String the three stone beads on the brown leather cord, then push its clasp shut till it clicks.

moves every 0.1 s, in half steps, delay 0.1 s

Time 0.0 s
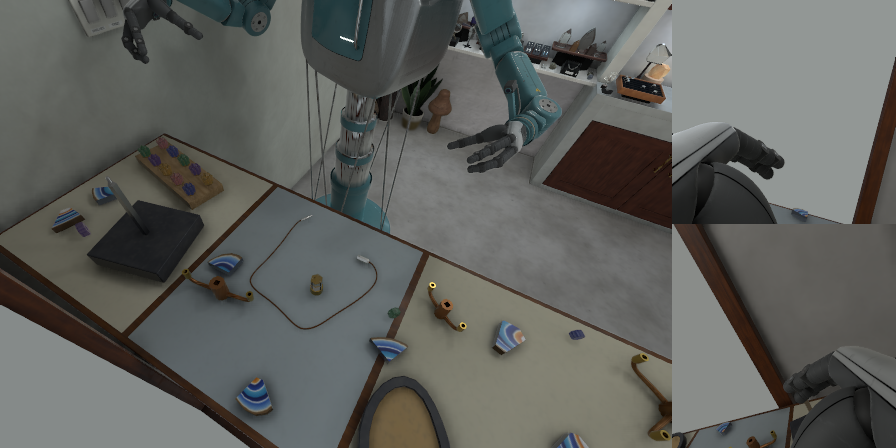C550 R424562415569541441434504425096t515488623i521606624m504606625e444577514 L570589372407536490504537593096t515512623i521394624m504394625e610565467

hold
Lm500502500
Li498500500m500519499
Li496500500m500544485
Li495500500m501555462
Lm502542456
Li498500500m502519468
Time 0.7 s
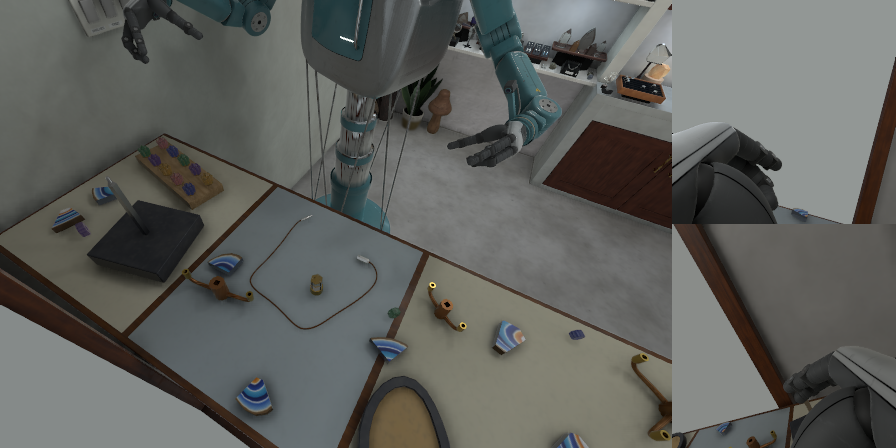C550 R424562415569541441434504425096t515488623i521606624m504606625e444577514 L570589372407536490504537593077t515512623i517395624m505446600e610565467

Lm501505486
Lm501502493
Lm500500495
Rm500498500
Ri498500500m500481499
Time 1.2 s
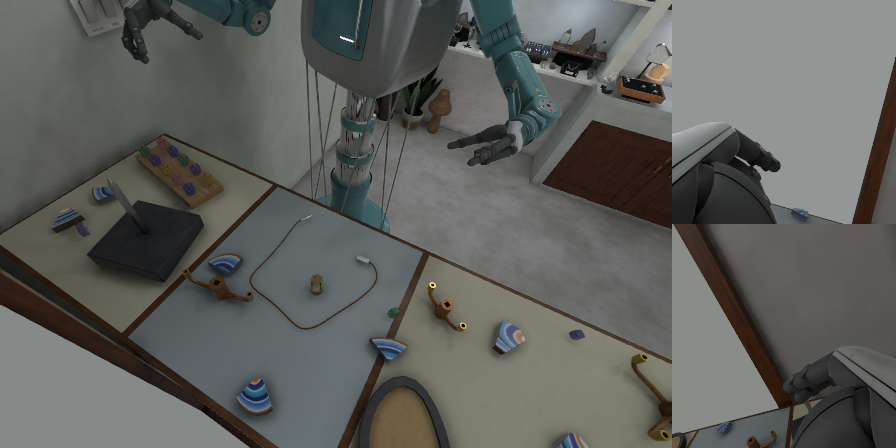C550 R424562415569541441434504425096t515488623i521606624m504606625e444577514 L570589372407536490504537593072t515512623i516395624m506457575e610565467

Ri496500500m500456485
Ri495500500m501444462
Rm502458456
Ri498500500m502481468
hold
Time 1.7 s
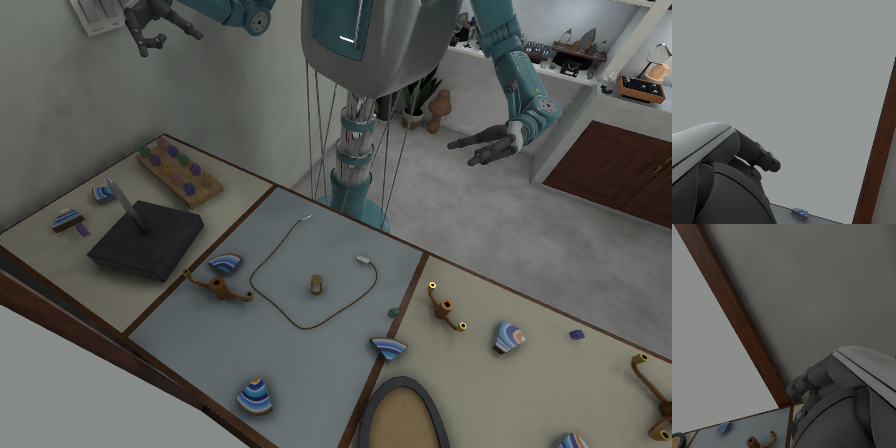C550 R424562415569541441434504425072t515488623i516604624m505546586e444577514 L570589372407536490504537593072t515512623i516395624m506456574e610565467

Rm501498493
Rm500500495
L493502496503496499500t500494501i499506501
L481504489505488498500t500489501i499511501
L465508481511480496500t500488501i500511501
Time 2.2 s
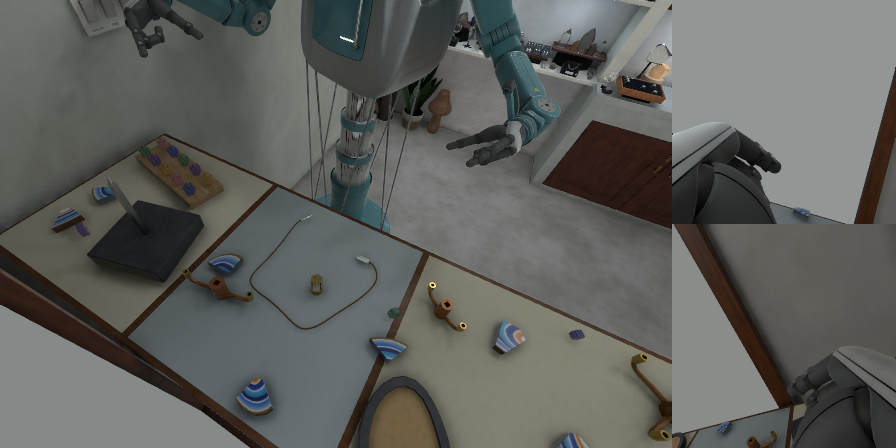C550 R424562415569541441434504425072t515488623i516605624m506544574e444577514 L568589371408537487500535594063t515507624i515401625m506456574e609565468

L451510474513472495500t500487500i500512500
L446510469516468494500t500487500i500513500e522480500
L445510467516466494500t500487500i500513500e553464474
L445510467516466494500t500487500i500513500
L444512468516466494500t500488500i500512500e566468414
